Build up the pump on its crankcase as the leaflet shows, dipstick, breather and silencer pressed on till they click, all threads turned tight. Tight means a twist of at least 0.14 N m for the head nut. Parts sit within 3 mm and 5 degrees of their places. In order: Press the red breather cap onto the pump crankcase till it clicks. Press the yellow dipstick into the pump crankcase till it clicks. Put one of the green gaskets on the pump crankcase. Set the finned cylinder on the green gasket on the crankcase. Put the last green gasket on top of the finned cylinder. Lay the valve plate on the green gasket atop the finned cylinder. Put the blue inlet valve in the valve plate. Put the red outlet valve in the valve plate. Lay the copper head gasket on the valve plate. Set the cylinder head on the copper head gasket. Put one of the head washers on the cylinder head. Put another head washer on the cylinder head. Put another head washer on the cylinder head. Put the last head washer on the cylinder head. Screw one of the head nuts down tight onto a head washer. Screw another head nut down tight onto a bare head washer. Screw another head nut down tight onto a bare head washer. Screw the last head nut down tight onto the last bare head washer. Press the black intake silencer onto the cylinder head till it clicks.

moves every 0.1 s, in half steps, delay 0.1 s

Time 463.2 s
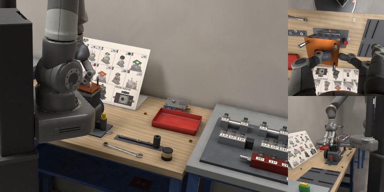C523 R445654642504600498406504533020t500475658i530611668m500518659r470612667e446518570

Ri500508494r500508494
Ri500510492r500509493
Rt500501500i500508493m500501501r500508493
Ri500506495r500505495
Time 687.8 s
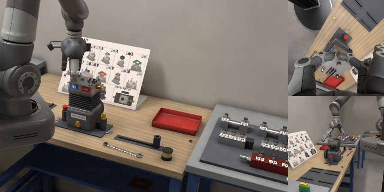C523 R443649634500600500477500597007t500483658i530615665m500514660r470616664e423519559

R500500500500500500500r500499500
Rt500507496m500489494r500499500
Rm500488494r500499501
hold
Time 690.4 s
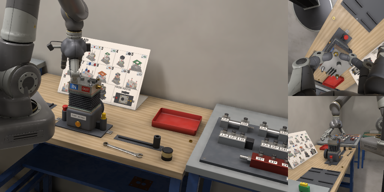C523 R443649634500600500470500595018t500478658i530624657m500519660r470624657e423519558

R500504500500448500500
R500510500500482500500
R500510500
R500506500
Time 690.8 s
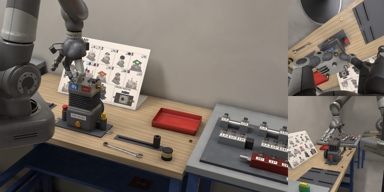C523 R443650634500600500442500582017t500478658i530624657m500519660r470624657e424519559

Rm500501500
hold
hold
Rt500504501m500496501
hold
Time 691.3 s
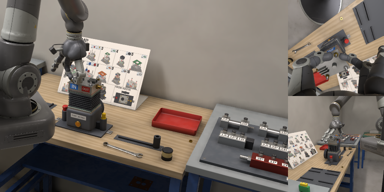C523 R444650634500600500442500582016t500479657i530624657m500519660r470624657e424519559

Rm500500501
Rt500504500m500502500
Rt500501499i500499501m500495498r500499501
Ri500497503r500497503
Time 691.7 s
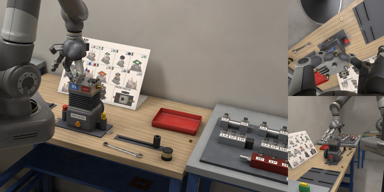C523 R444650634500600500442500582011t500483657i530624657m500517659r470624657e424519559

R498502500500506500500t500500499i500496504r500496504
R500500500500516500500t500502499i500496503m500496498r500495504
R500496498500522502500t500503499i500498501m500495498r500495504
R500494498500524502500t500504499i500499501r500496503
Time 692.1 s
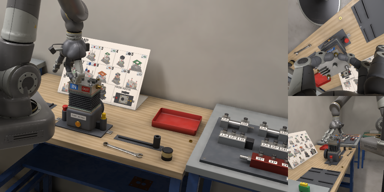C523 R443650634499600500451500587008t500483657i530619661m500514659r470619662e424519559

R500494500500524500500i500496503m500494498r500497502
R500498500500524500500t500502500m500496499
R502498500500524500500t500503499i500498501m500495498
R502498500500524500500t500504498i500499500m500494497
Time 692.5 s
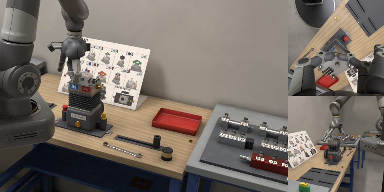C523 R443649634499600500468500595007t500484657i530616664m500514659r470615664e423519559

R500500500500518500500m500493497
R500500500500508500500t500505497i500499501m500492496r500499501
Rm500491496
Rt500506497i500499501m500490496
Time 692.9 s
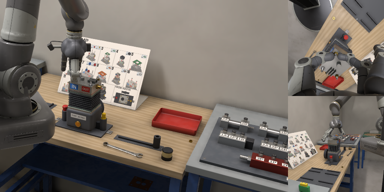C523 R443649634499600500475500597007t500483658i530615665m500514660r470615665e423519559

Ri500498501m500490495r500499501
Rt500507496i500498501m500489494r500498501
hold
Rt500509495i500499501m500487493r500498501
hold
Ri500498502m500486493r500499501
Rt500510495m500485492
Rt500510494i500498501m500484491r500498501
Rt500505497i500499500m500492496r500499500
Rt500500499i500501499m500499500r500501499
Rt500498500i500502499m500501500
Rt500497500m500503500
Rt500496500m500505500
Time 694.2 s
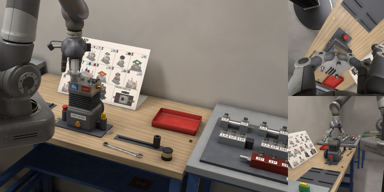C523 R443649634499600500475500597008t500483658i530612667m500514660r470612666e423519559

Rt500495500i500503498m500505500r500504498
Rt500497500i500508494r500508495
Ri500509493r500509493
Ri500508494r500507494
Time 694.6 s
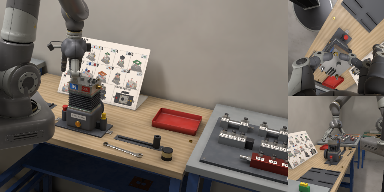C523 R443649634499600500475500597018t500478658i530617663m500519660r470618663e423519559

Ri500505496r500505496
Ri500503497
Rr500501499
hold
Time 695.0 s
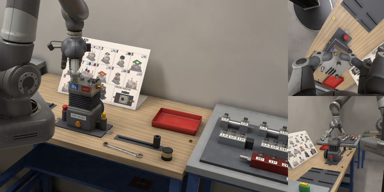C523 R443649634499600500475500597019t500478658i530624658m500520660r470625657e423519559

Rr500501499
Rr500504497
hold
R500500498500498500500r500501498
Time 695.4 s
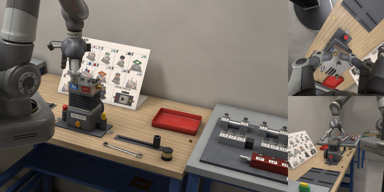C523 R443649634499600500475500597019t500478658i530624657m500520660r470624658e423519559

R500500498500476500500
R500498500500442500500
R500502500500442500500r500501500
R500508500500470500500r500500501
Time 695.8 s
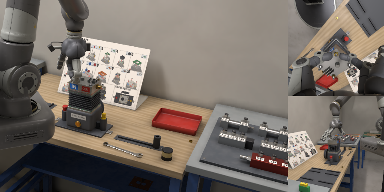C523 R444649634499600500450500587019t500478658i530624657m500520660r470624657e423519559

R500512500r500500501
hold
hold
Rm500500501r500501499
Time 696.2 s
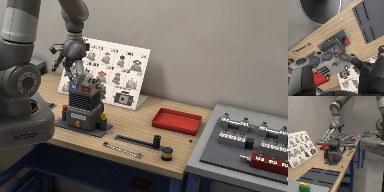C523 R444650634500600500444500583018t500478657i530624657m500520659r470623658e424519559

hold
Rt500500501
hold
Rt500504501m500496501
hold
R500506498t500504500m500501500
Rt500504500m500501500
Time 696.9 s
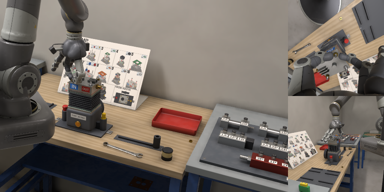C523 R443650634500600500444500583013t500481658i530624657m500518660r470623658e424519559

R500506498t500502499i500499501m500494498r500501499
Rt500509494i500495504m500479489r500498502
Rt500513492i500493506m500475485r500495504
Ri500492506r500493505
